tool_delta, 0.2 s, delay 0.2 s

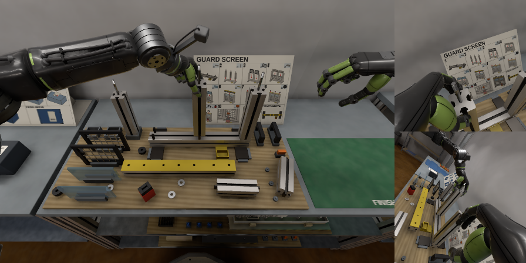R 339 281 362, -32 94 12, -88 -34 32, 46, tips 15 16 124, 23 77 125, 6 77 125, -10 40 66, -21 39 59. L 4 334 469, 42 91 -1, -1 -1 -100, 37, tips 15 -20 124, 24 -73 125, 6 -73 125, -10 -43 56, -22 -41 51. Base. Head 0 49. Camera 626, 0 75 66, 100 0 0

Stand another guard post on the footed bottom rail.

R500500500500500500501t500500500i500499500m500500500r500500500l500500500 L495500514500499500485t503475493i498513497m500513496r500500500l500500501 B500500500
